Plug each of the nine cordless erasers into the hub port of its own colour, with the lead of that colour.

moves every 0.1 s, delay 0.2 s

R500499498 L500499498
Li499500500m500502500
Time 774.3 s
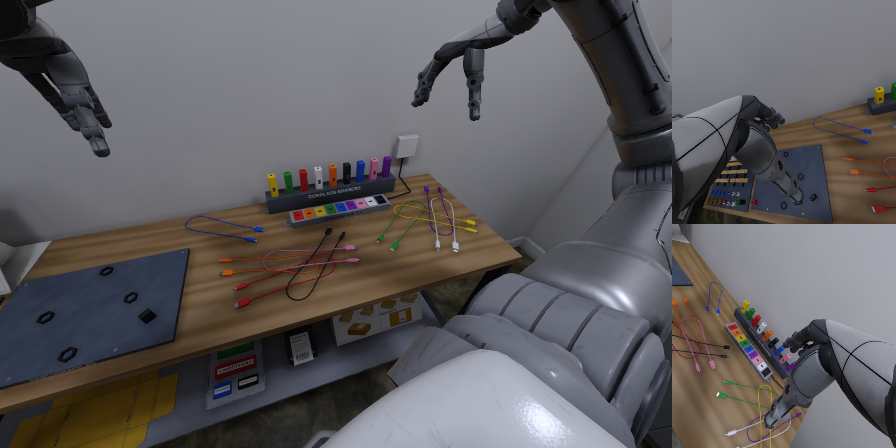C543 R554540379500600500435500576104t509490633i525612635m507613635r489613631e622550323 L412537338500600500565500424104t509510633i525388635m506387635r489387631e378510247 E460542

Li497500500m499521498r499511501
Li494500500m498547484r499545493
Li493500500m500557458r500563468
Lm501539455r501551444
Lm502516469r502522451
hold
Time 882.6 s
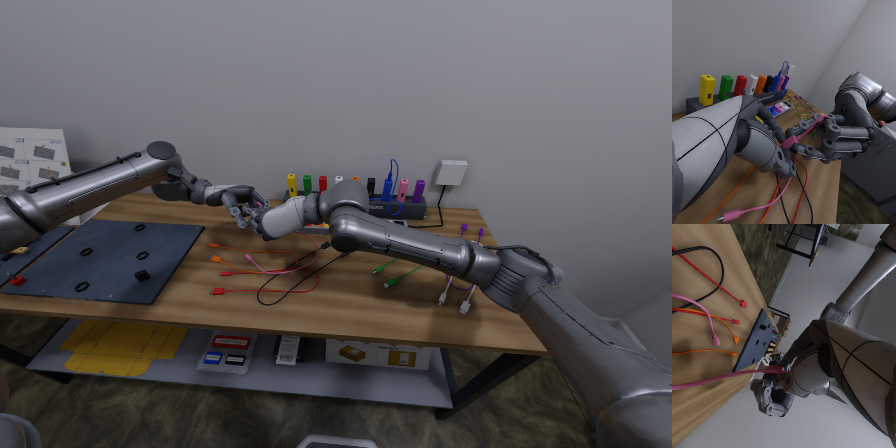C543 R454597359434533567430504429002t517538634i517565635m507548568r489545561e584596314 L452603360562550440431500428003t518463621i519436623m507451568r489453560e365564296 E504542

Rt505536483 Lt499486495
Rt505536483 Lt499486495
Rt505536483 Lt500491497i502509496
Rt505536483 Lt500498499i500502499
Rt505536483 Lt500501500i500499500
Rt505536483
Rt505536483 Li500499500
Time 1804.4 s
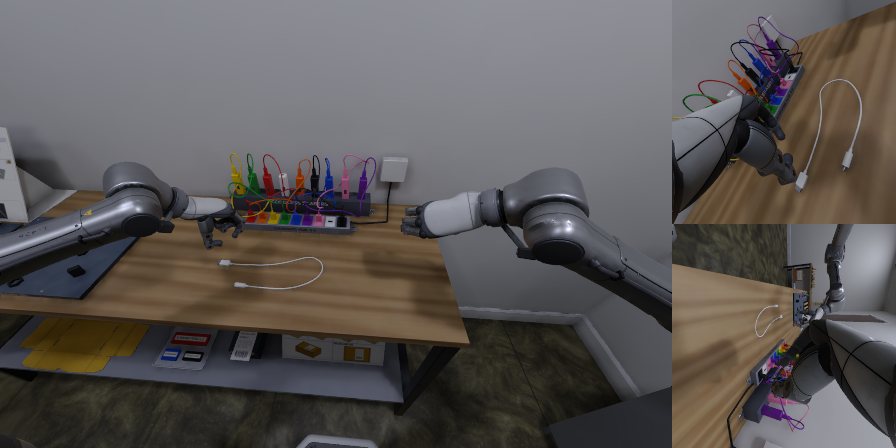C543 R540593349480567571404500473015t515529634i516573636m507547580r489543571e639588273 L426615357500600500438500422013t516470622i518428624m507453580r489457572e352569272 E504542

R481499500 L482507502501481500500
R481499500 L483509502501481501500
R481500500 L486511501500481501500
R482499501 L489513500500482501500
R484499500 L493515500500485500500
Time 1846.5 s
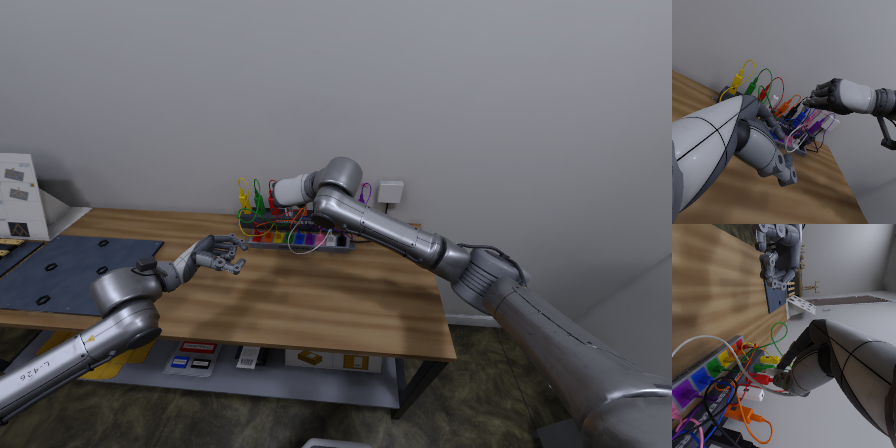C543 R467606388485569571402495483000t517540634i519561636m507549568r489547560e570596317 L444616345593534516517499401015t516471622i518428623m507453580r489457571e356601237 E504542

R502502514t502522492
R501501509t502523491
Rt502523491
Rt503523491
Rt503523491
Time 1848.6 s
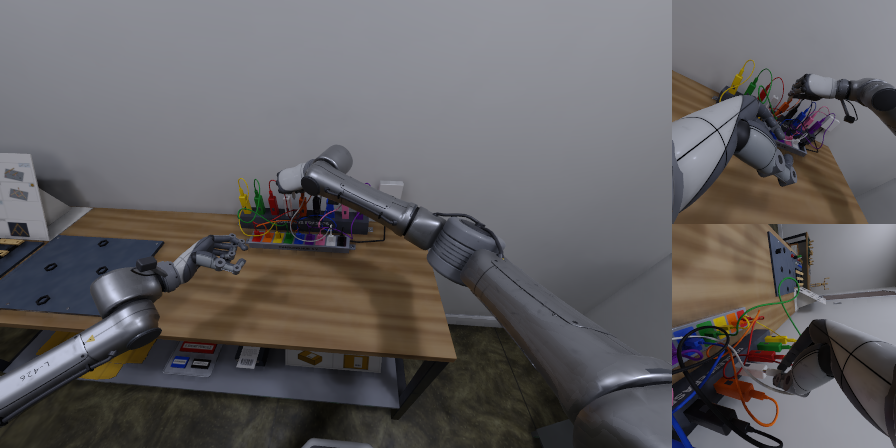C543 R463615415486571569402500480000t517539634i517560636m507549568r489547560e553583323 L444616345593534516517499401015t516471622i518428623m507453580r489457571e356601236 E504542

R491501508t503524491
R493500504t503524491
R494499503t503524491
R494499502t503524491
R496499501t503524491
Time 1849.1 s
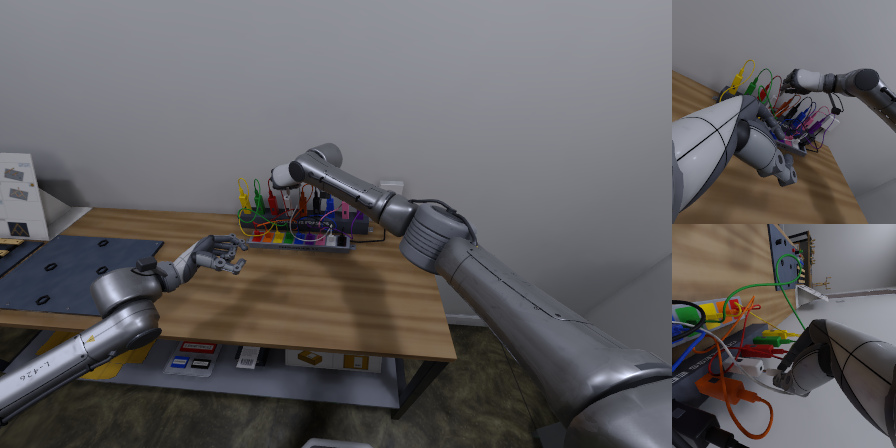C543 R457616420486571569402500480000t517539634i517560636m507549568r489547560e542577323 L445616345593534516517499401015t516471622i518428623m507453580r489457571e356601236 E504542

R498499499t503524491
Rt503524491
Rt503524491
Rt503524491
Rt503524491
Rt503524491
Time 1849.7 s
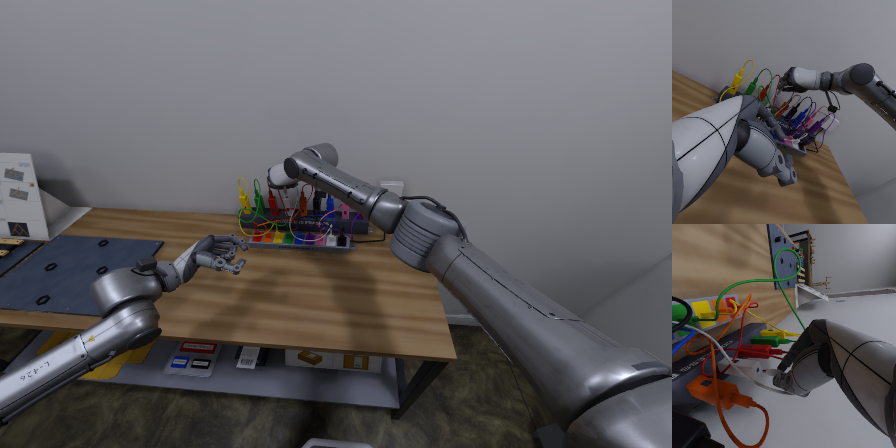C543 R456617421486571569402500480000t517539634i517560636m507549568r489547560e539576323 L445616345593534516517499401015t516471622i518428623m507453580r489457571e357601236 E504542

Rt503524491
R502498497t503524491
Rt503524491
Rt503524491
R501498498t503524491
Rt503524491
R501500497t503524491
R502503497t503524491
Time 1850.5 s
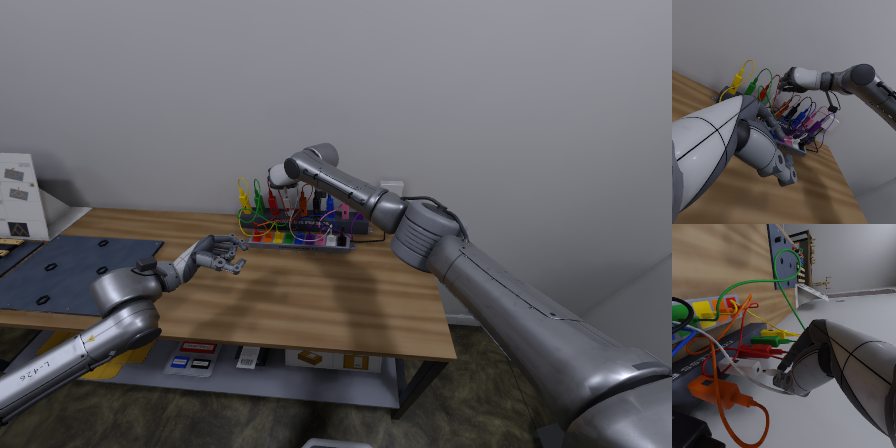C543 R456616421486571569402500480000t517539634i517560636m507549568r489547560e539576323 L445616345593534516517499401015t516471622i518428623m507453580r489457571e357601236 E504542

R502504497t503524491
R501503498t503524491
R501502498t503524491
R501502498t503524491
R502503497t503524491
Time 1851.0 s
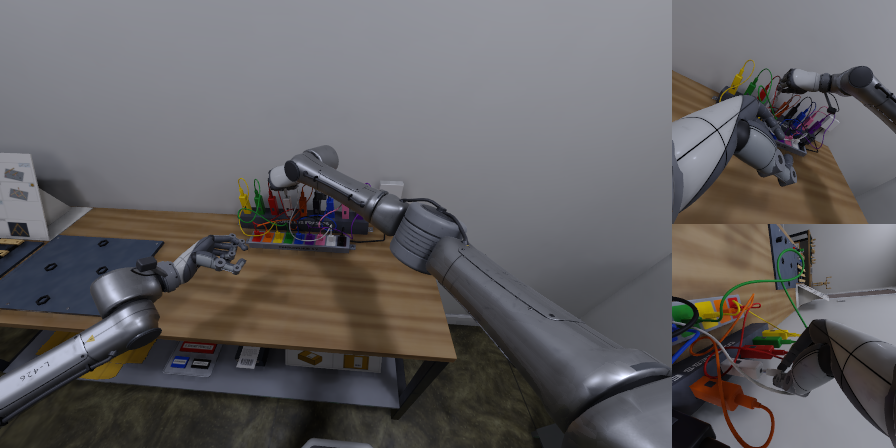C543 R456618421486571569402500480000t517539634i517560636m507549568r489547560e539577322 L445616345593534516517499401015t516471622i518428623m507453580r489457571e356601236 E504542

R502504497t503524491
Rt503524491
R501502498t503524491 L501499500500499500500
Rt503524491
Rt503524491
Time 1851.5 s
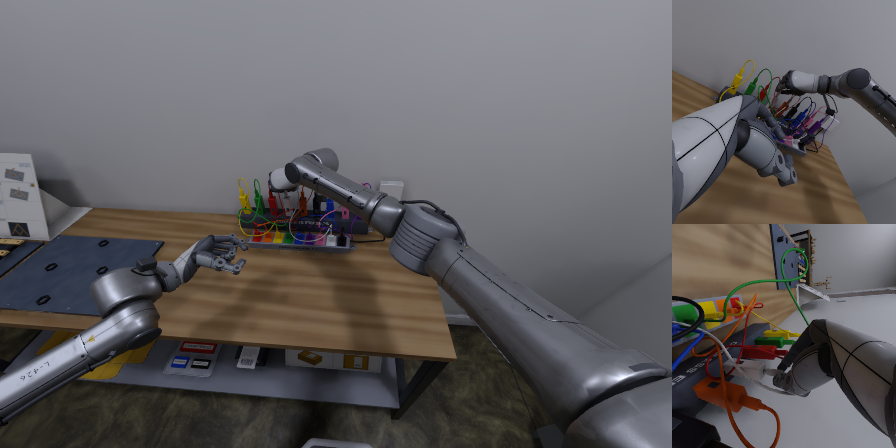C543 R456619421486571569402500480000t517539634i517560636m507549568r489547560e539578323 L444616345593534516517500401015t516471622i518428623m507453580r489457571e357601237 E504542

Rt503525490i505474488
R502503498t504532486i507467483
R503504498t504533485i507466482
R503506498t504533485
R503507498t504533485
R503508499t504533485
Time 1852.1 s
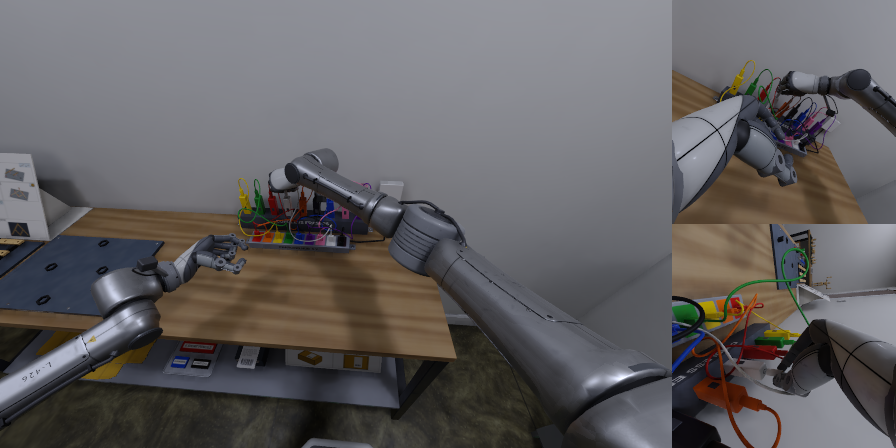C543 R456620421486571569402500480000t517539634i517560636m507549568r489547560e539579323 L445616346593534517518499402015t516471622i518428623m507453580r489457571e357602237 E504542

R503509499t504533485
R503510499t504533485
R503512499t504533485
Rt504533485
R502508499t504533485
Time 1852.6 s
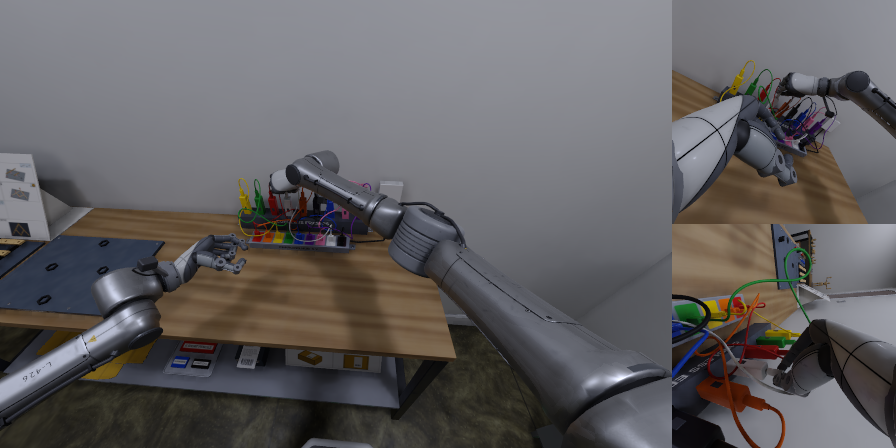C543 R457622421486570570402500480000t517539634i517560636m507549568r489547560e539579323 L444616346593534517518499402015t516471622i518428623m507453580r489457571e357602237 E504542

R502507499t504533485
R501504499t504533485
Rt504533485
R502504498t504533485
Rt504533485
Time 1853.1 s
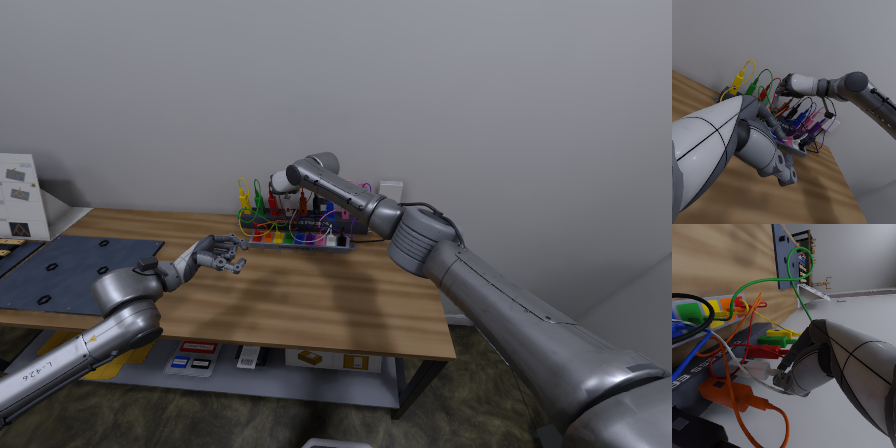C543 R456621422486570570402500480000t517539634i517560636m507549568r489547560e538579323 L444616346593534517518499402015t516471622i518428623m507453580r489457571e357602237 E504542

Rt504533485
Rt504533485
R501502498t503527488i506472486m500500502r500500501
R500500498t501511496i502490495r500498505
R500499497t499495500i500507499m500499506r500497508
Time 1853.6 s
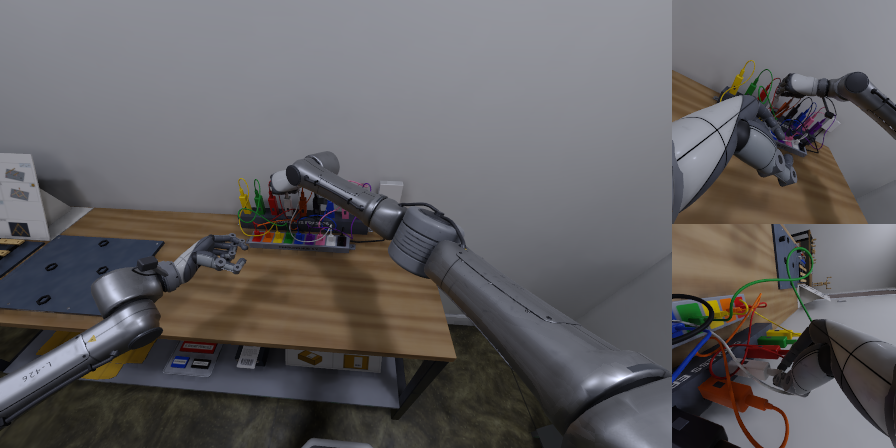C543 R456621421486571569402500480000t517539634i517560636m507548569r489546561e539579322 L444616346593534517518499402015t516471622i518428623m507453580r489457571e357602237 E504542

R501498497t499491500i499511499m500499510r500499506
R502496495t499490500i499512500r500499506 L501499498
R502494493m500500505
R503490489t500498500i500502500m500500502
R504485485499500500500i500499500
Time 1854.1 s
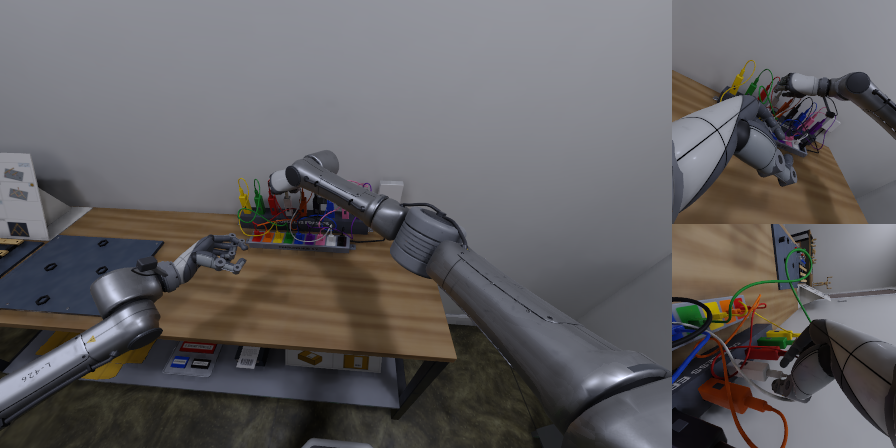C543 R457620419486571569402500480015t515529634i517573635m507547579r490543571e541580322 L445616345593534517518499402015t516471622i518428623m507453580r489457571e357602236 E504542

R506479480495500499500t500501500
R508473476489500498500
R509470475485500497500
R508472477483500497500
R508477481484500497500
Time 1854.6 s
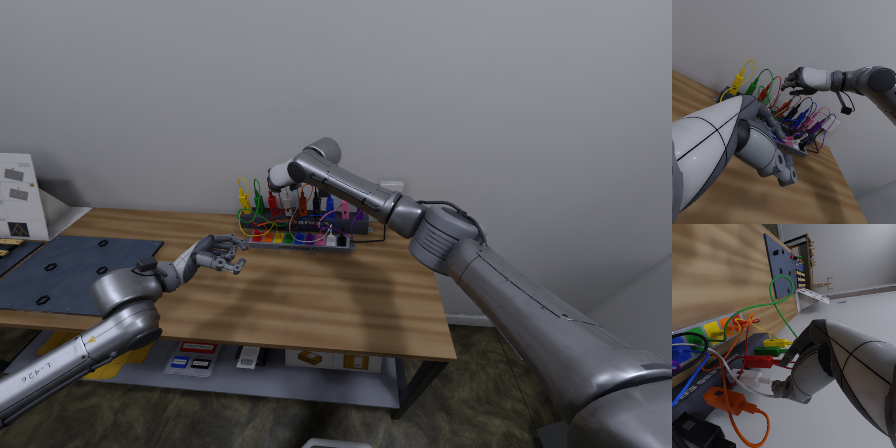C543 R459610410488579560402500480014t515530634i517572635m507547580r490543571e550578324 L444616345593534517518499402015t516471622i518428623m507453580r489457571e357602236 E504542

R507481484487500497500
R507485487490500498500
R506488489493500499500
R505493493496500499500
R502496496
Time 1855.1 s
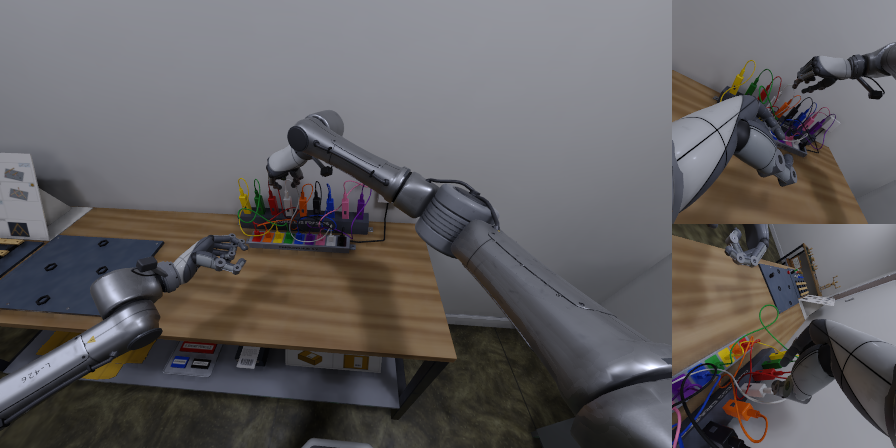C543 R463602402492590543402500481014t515530634i517572635m507547580r490543571e551570326 L444616345593534517518499402015t516471622i518428623m507453580r489457571e357602236 E504542

R501498498499500500500
hold
Rt500498500i500502500 Lt500501500i500499500
R504496494t499495500i499505500 L499498499t499504500i499495500
R508492488t499492500i500508500 L497497499500499500500t499508500i499492500
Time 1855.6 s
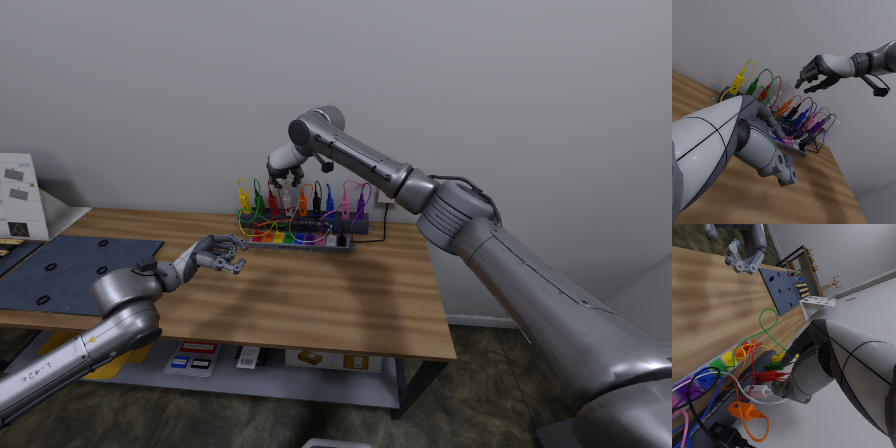C543 R463602401492591541402500481014t515529634i517572635m507547580r490543571e551569326 L444616345593534517518499402015t516471622i518427623m507453580r489457571e357602236 E504542

R513487480t498490500i499510500 L493495498500497500500t498510501i499490501
R518483474t498489500i500511500e530502500 L489493497500495500500t498511505i499490505
R524482467t498489500i500511500e538503498 L487492497501494501500t498511508i500490508
R529482462t498490500i500509500 L487492498501494500500t498509508i500493508
R534485459i500506500 L488493498500494500500t498506505i500495505
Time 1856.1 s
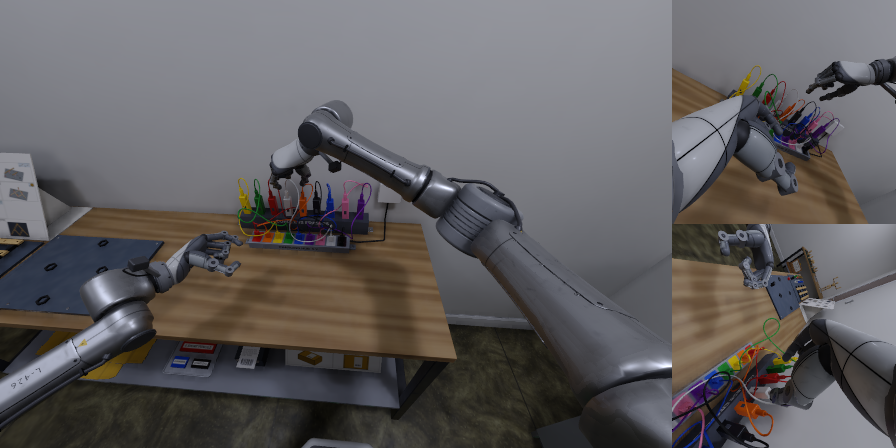C543 R471595389492590542402500481039t512513634i516590635m507547580r490543571e565571326 L439613345591534523525500403040t513488629i516410630m507453580r489457571e357602232 E504542

R537487459 L488493499500494500500
R540491460501499500500 L488493499500494500500t500499500
R541494461504498501500 L488493498500494500500t500500501
R544497462507498502500 L488492497500494500500t500501500
R545499462509498502500 L487492498500494500500
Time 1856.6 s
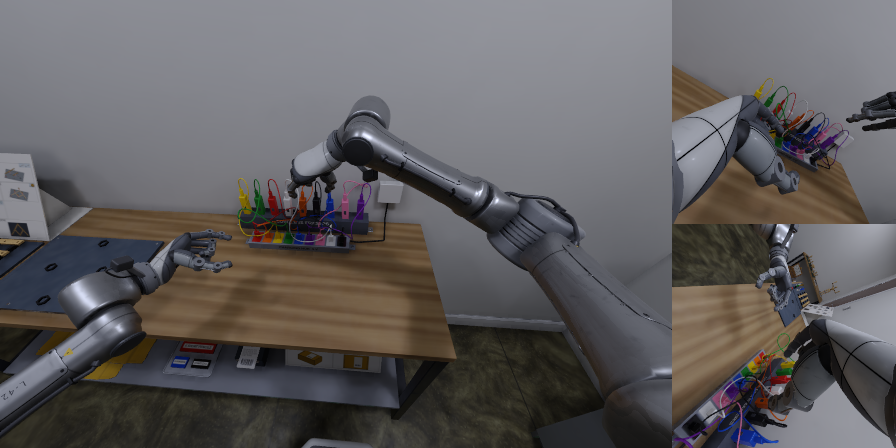C543 R488590372491589545402500480046t512508634i516594635m507547580r490543571e589576320 L432610345589534531534499406044t512490633i516407634m507453580r489457571e359605226 E504542

R546502464510498502500 L488494498500494500500
R547504466510497502500 L490494499500495500500e501501495
R547507468509497502500 L493495499e500499498
R549508470510498502500 L495496499500498500500e499499499
R550509472509498502500
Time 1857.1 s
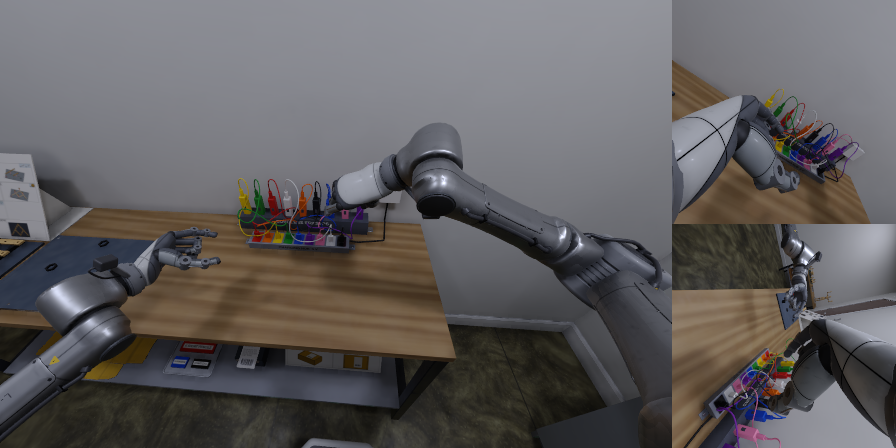C543 R513591353485578561403500476046t512508634i516594635m507547580r490543571e615585303 L426607346586534539542499409046t512492633i516407634m507453580r489457571e360606222 E504542

R550510474509498502500 L500498499
R545510478507498502500
R537510483506499501500
R525507489504499500500e510519468
R515504494502499500500e485548482
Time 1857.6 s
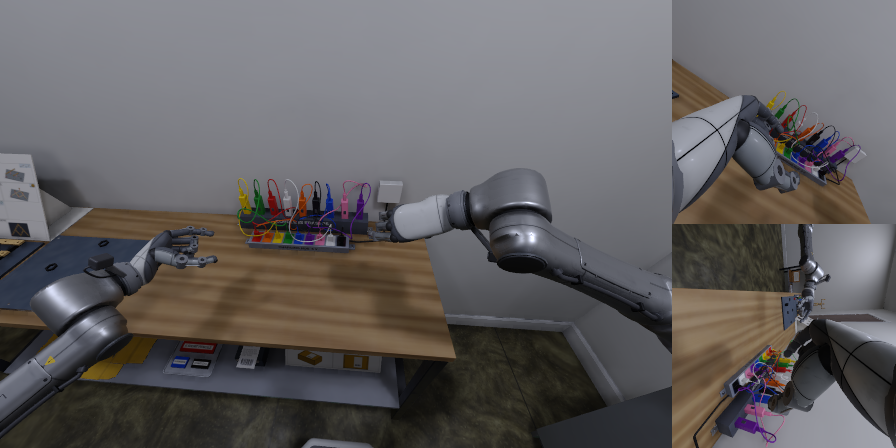C543 R534595343480568570404500473046t512508634i516594635m507547580r490543571e637587277 L425607346585534540543499410046t512492633i516407634m507453580r489457571e359606222 E504542

R507500498502499500500e452581496
R507502498501500500500e424595500
R507503497e436569501
Re468529501
R502500498
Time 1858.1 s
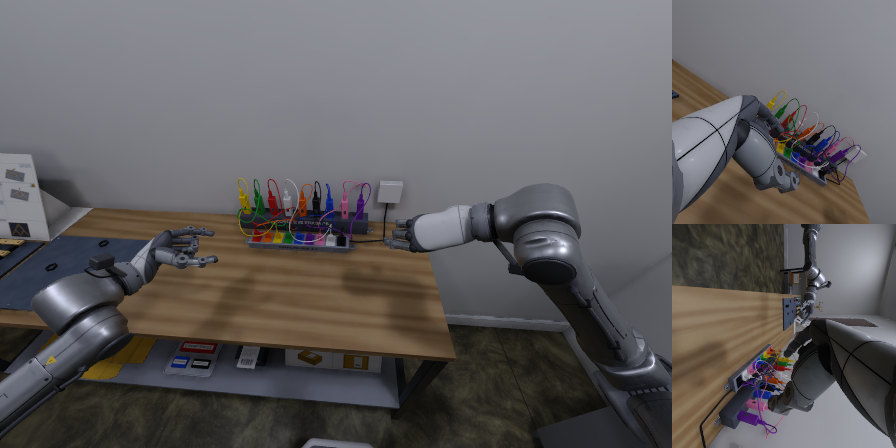C543 R538596342478566572404499471046t512508634i516594635m507547580r490543571e616621271 L425607346585534540543499410046t512492633i516407634m507453580r489457571e360606222 E504542

hold
hold
hold
R500500500
R499500500
hold
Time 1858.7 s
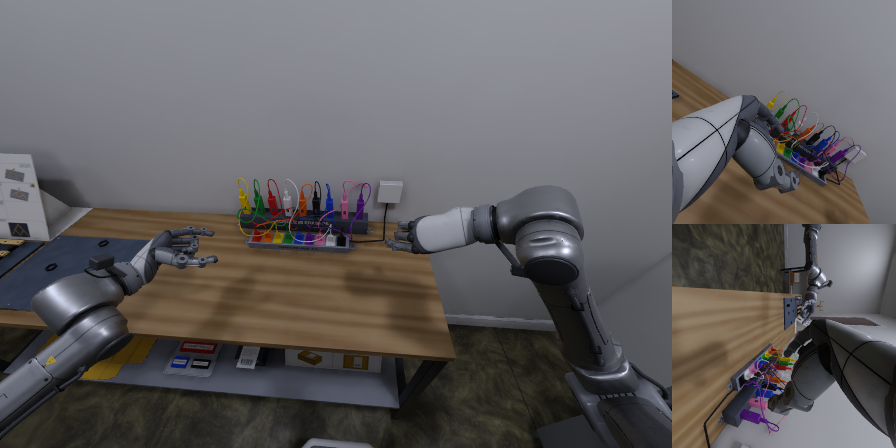C543 R539596342479567572404500472046t512508634i516594635m507547580r490543571e614622272 L425607346585534540543499410046t512492633i516407634m507453580r489457571e360606222 E504542

hold
hold
hold
hold
hold
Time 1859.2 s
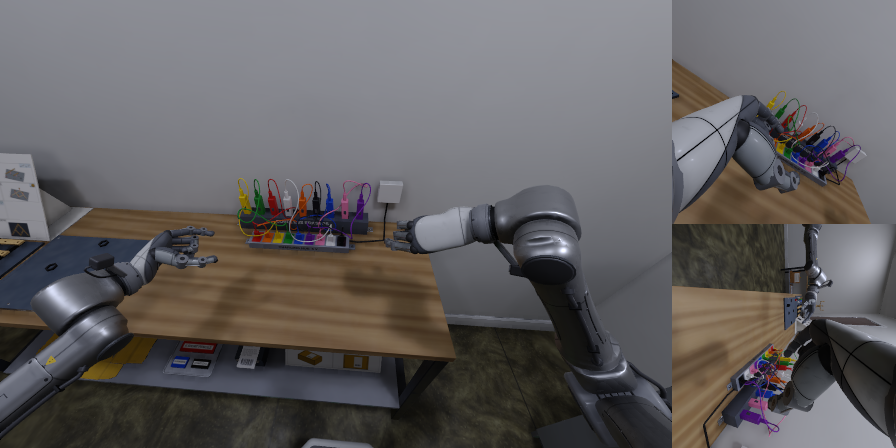C543 R538596342479567571404500472046t512508634i516594635m507547580r490543571e614622272 L425607346585534540543499410046t512492633i516407634m507453580r489457571e360606222 E504542

hold
hold
hold
hold
hold
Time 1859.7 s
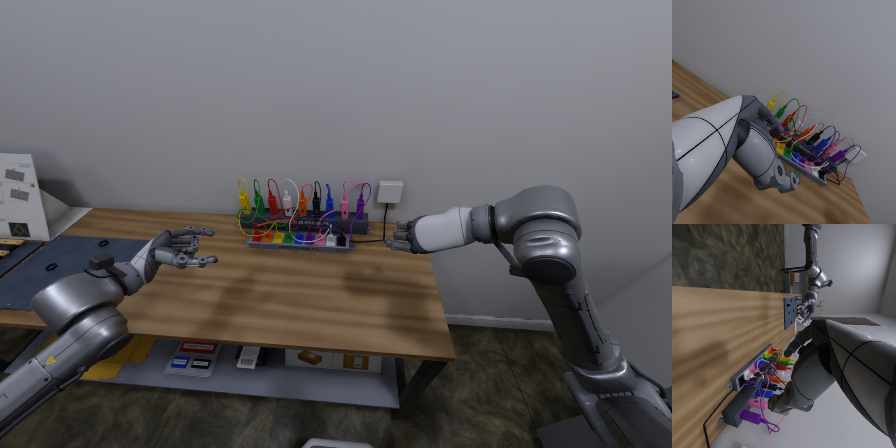C543 R538596342479567571404500472046t512508634i516594635m507547580r490543571e614622272 L425607346585534540543499410046t512492633i516407634m507453580r489457571e360606222 E504542

done
